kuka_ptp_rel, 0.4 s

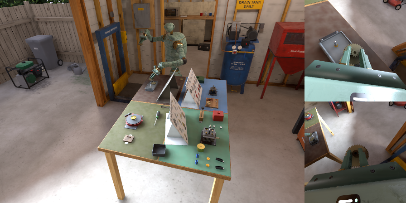R joints 65 58 -27 127 -132 91 -6, 499 -213 339, 67 48 -57, 58 -81 0, 21. L joints 19 70 -12 90 -135 50 4, 563 556 106, 75 9 -65, 12 -99 1, 26. Torso joints 332. Base. Camera 1099 2574 1150, -21 -80 -56, -96 29 -5

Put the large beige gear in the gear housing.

R: PTP_REL {A1 -0.02, A2 0.03, A3 0.04, A4 0.05, A5 0.02, A6 0.00, A7 0.02}
R: GRIP(11.6)
L: PTP_REL {A1 7.32, A2 -3.48, A3 -3.31, A4 -10.38, A5 5.52, A6 -0.62, A7 -11.12}
L: GRIP(12.3)
